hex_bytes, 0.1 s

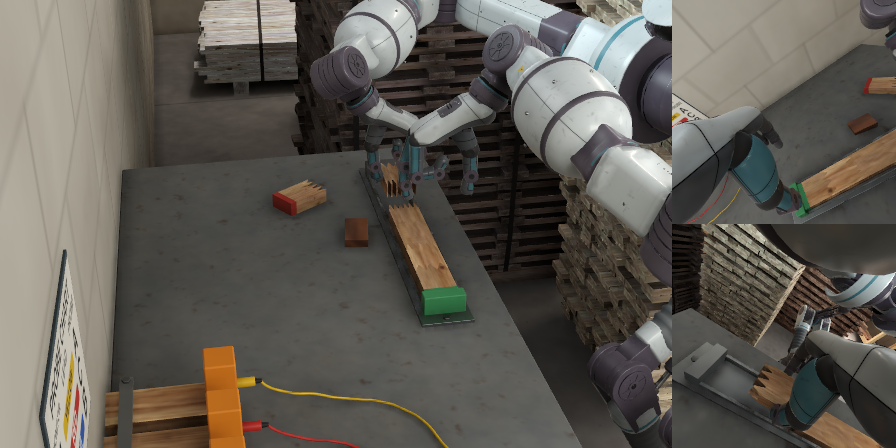R 104 904 1873, -1 100 0, 99 1 15, 33, tips 21 22 153, 21 94 155, 9 56 79. L 152 776 1547, 0 100 0, 99 0 16, 53, tips 21 -8 153, 21 -107 155, 9 -54 93. Base. Camera 985, -1 48 88, 100 2 0

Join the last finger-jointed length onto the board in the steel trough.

80180285A800800800D9E8008008008008008008008008008008008008008008008E5800800800800800800800800800800800800
